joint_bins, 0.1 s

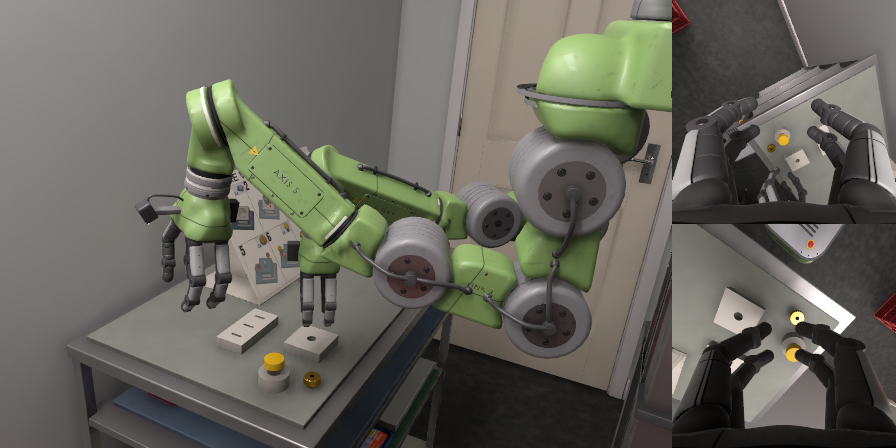R joints -43 9 73 30 58 -145 -25, 439 143 144, 0 0 -100, -59 81 0, 26, tips 19 -21 147, 18 21 146, -18 21 147, -18 -21 146. L joints 20 -2 93 38 73 -162 -152, 524 357 262, 19 7 -98, 89 -42 14, 59, tips 18 38 147, 18 -38 147, -18 -38 147, -18 38 147. Torso joints 727. Base. Camera 3 881 644, 45 -82 -36, -86 -50 5

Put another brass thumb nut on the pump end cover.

128 128 128 128 128 128 128 53 128 128 128 128 128 128 128 128 128 128 128 128 128 128 128 128 128 128 128 121 128 128 128 128 128 128 128 128 128 128 128 128 128 127 128 132
